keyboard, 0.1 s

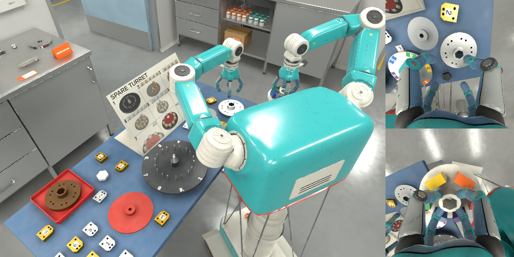R 381 707 941, 0 100 0, -18 0 -98, 34, tips 0 -24 123, 24 0 122, 0 24 122, -23 0 122. L 156 765 1036, 0 100 0, 7 0 100, 70, tips 0 42 123, 42 0 123, 0 -42 123, -42 0 123. Base. Camera 908, -1 70 71, 100 2 0

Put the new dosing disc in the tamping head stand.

R> x15 L> d7 f14 w7 e1
